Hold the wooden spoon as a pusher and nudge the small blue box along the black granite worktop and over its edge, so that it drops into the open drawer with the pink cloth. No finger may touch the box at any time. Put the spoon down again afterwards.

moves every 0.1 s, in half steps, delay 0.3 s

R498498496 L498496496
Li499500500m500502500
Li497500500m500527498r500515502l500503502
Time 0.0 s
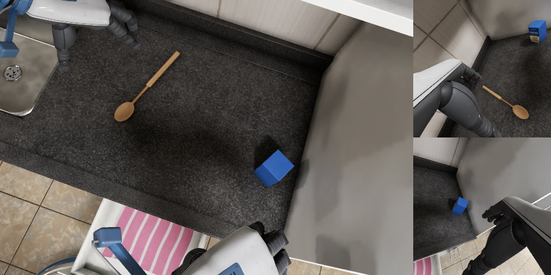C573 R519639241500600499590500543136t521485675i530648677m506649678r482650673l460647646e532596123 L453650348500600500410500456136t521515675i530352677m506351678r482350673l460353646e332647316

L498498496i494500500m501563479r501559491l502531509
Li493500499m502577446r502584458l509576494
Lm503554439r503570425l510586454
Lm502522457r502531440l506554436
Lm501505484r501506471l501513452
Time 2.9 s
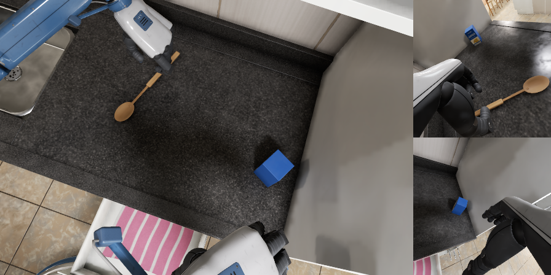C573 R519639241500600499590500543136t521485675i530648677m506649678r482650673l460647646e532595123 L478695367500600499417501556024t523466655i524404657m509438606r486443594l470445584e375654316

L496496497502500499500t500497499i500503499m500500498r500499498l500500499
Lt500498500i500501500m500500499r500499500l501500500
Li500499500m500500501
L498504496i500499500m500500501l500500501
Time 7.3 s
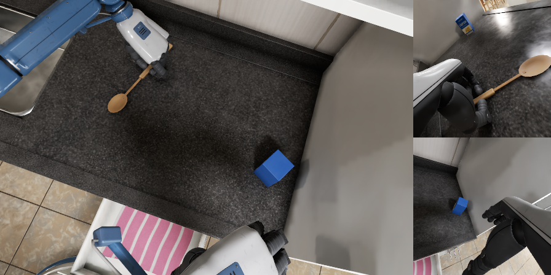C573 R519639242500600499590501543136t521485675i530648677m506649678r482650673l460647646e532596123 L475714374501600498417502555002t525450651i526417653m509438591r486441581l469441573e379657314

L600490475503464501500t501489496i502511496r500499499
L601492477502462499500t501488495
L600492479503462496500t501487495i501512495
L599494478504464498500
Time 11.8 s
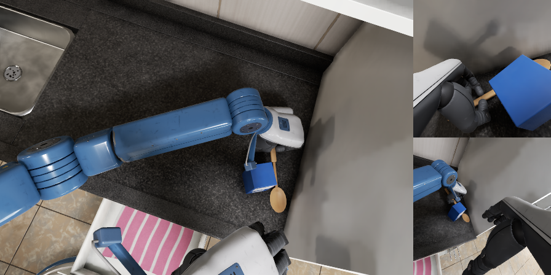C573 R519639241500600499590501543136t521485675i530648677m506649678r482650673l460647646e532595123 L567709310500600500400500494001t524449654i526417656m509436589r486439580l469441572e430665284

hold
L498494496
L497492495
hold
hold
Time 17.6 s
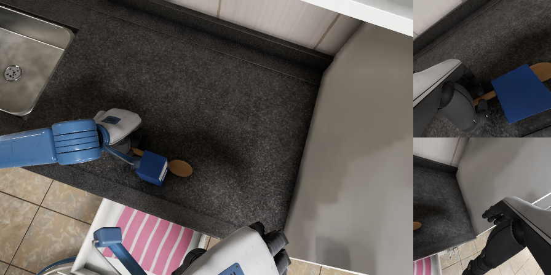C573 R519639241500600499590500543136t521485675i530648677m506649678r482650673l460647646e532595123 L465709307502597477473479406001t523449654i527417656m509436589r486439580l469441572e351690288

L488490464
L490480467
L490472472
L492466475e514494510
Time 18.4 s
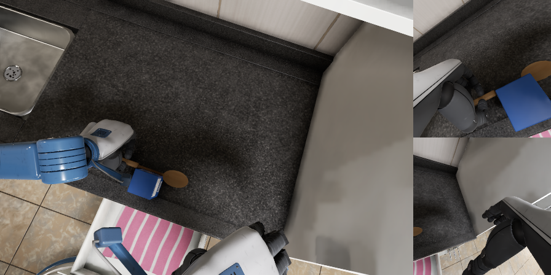C573 R519639241500600499590501543136t521485675i530648677m506649678r482650673l460647646e532595123 L461702296503597478474479406001t523449654i527417656m509436589r486439580l469441572e350690288

L489472470e504470529
L489478465e504470529
L488482464e501464531
L489486470e501466529
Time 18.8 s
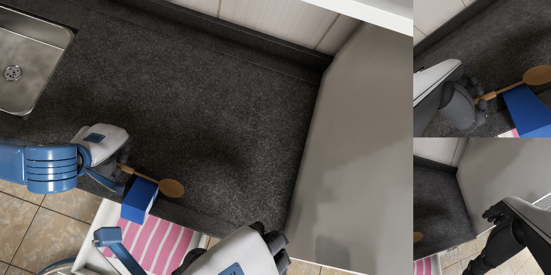C573 R519639241500600499590500543136t521485675i530648677m506649678r482650673l460647646e532595123 L459696291503598478474480406001t523448654i527417656m509436589r486439580l469441572e350682296

L492488475t503488494e502474521
Le504486512
hold
L499498498
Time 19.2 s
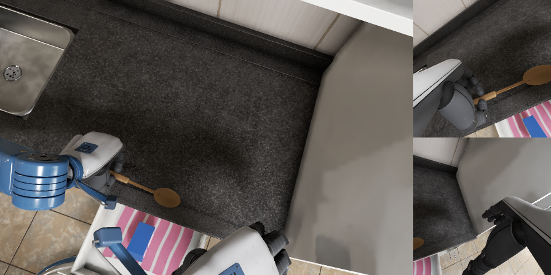C573 R519639241500600499590501543136t521485675i530648677m506649678r482650673l460647646e532596123 L457694284502598478473479406001t523448654i527417656m509436589r486439580l469441572e349676302

hold
hold
hold
L498498496
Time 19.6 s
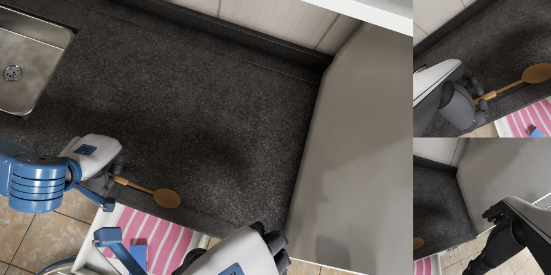C573 R519639241500600499590501543136t521485675i530648677m506649678r482650673l460647646e532595123 L457694284502597477473479406001t523449654i527417656m509436589r486439580l469441572e349675302

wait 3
L499498507e500488509
L499500521503500501500e491470523
L499502541504502500500e477442539
L499504559504502500500e466420547
L499508580504502500500e461426538
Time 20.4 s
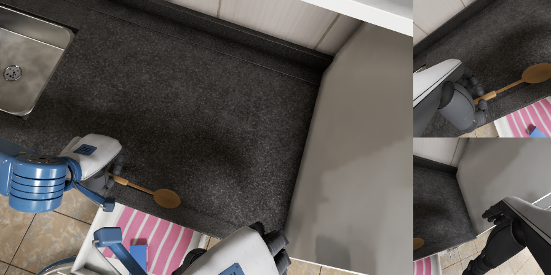C573 R519639241500600499590501543136t521485675i530648677m506649678r482650673l460647646e532595123 L457694285502597478473479406001t523449654i527417656m509436589r486439580l469441572e348672304

L499508593506502499500e463446524
L497510598508502498500
L498508600510502497500
L499508602510502497500
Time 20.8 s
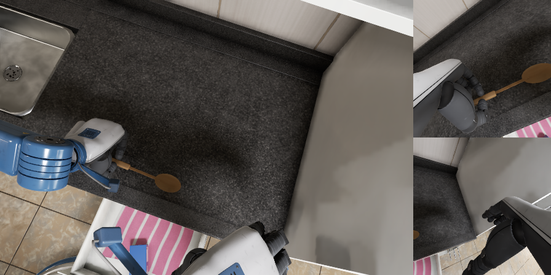C573 R519639241500600499590500543136t521485675i530648677m506649678r482650673l460647646e532595123 L457696300500598481472482406001t523449654i527417656m509436589r486439580l469441572e340658312

L499508602511502499500
L498508600511502499500
L498510600511502499500t503488494e491498500
L498510600511502499500e497504499
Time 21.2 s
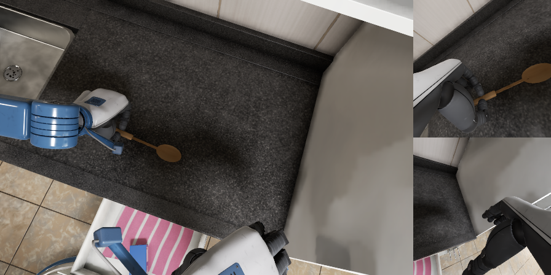C573 R519639241500600499590500543136t521485675i530648677m506649678r482650673l460647646e532595123 L457699322500599486470486406001t523449654i527417656m509436589r486439580l469441572e335651314

L498510600510502497500
L498508600512502496500
L497510598512502498500
L498514591510500497500
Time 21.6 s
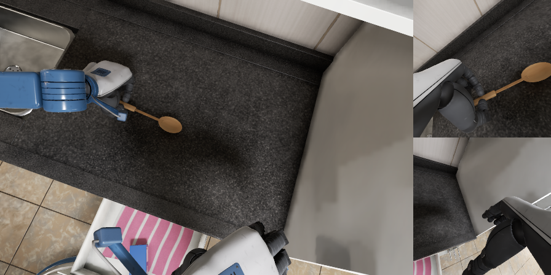C573 R519639241500600499590500543136t521485675i530648677m506649678r482650673l460647646e532596123 L457702344499600491468491406001t524449654i527417656m509436589r486439580l469441572e334649315

L497522581508498494500
L497532556505494488500
L495540530502490486500
L496536509501492488500
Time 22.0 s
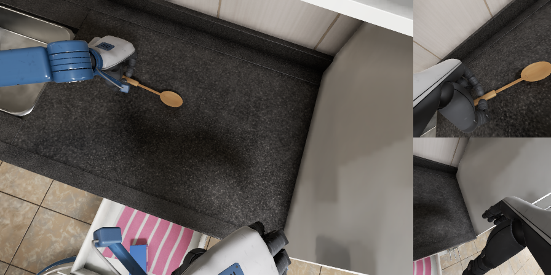C573 R519639241500600499590500543136t521485675i530648677m506649678r482650673l460647646e532595123 L457705364500600496467496406001t524449654i527417656m509436589r486439580l469441572e335649315

L497522499500494491500
L498508496
L497504495
L498504496
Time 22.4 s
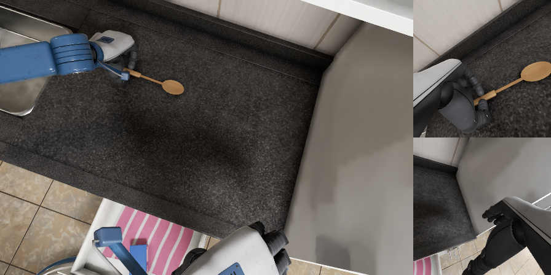C573 R519639241500600499590500543136t521485675i530648677m506649678r482650673l460647646e532595123 L457713371508600496471498404001t524449654i527418656m509436589r486439580l469441572e333653313

hold
Lt503490496i501509496
Lt501496499i500503499
L498502496t500501500i500499500
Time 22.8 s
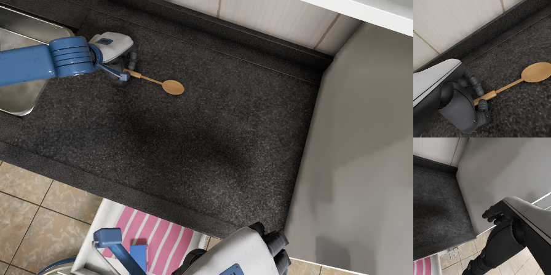C573 R519639241500600499590501543136t521485675i530648677m506649678r482650673l460647646e532596123 L457713371510599496472499404002t524450654i527417656m509436589r486439580l469441572e333653313

L498500496
L498498496t500501500i500499500
L498496496t500501500i500499500
L498492496t500503500i500497500
L498486496t500508501i499492500m500501505r500501502l501502503
L498476496t500511501i498490501m500501508r500501505l500502505
L498460496t500511501i498489501m500501508r500504507l501504506
L496442493t500508500i498492500m500500509r500502508l501502507e504478512
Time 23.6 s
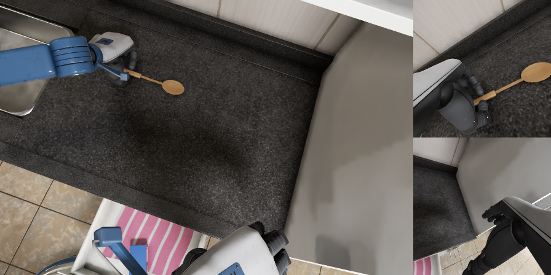C573 R519639241500600499590501543136t521485675i530648677m506649678r482650673l460647646e532596123 L457712371509599496472498404008t524454654i527413656m509436590r486440580l469441573e333652313

L492428484m500501508r500500505l501500505e496466513
L483422473m500501506r500499505l500499504
L477420460r500500503l500500503
L474422455m500500501r500500503
